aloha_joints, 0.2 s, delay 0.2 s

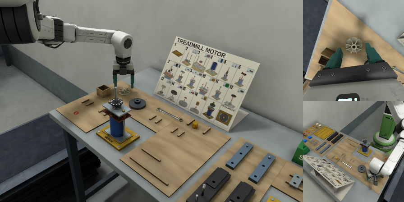R joints -57 68 96 56 -75 -73 132, 857 226 42, 0 0 -100, 71 -71 0, 70. Torso joints 520. Base. Camera 112 -620 686, 63 56 -55, 68 -73 3
[-1.000, 1.188, 1.682, 0.983, -1.301, -1.274, 2.309, 0.75, 0.520, 0.000, 0.000, 0.000]

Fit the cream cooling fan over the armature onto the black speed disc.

[-0.982, 1.180, 1.709, 0.948, -1.317, -1.237, 2.317, 0.75, 0.520, 0.000, 0.000, 0.000]
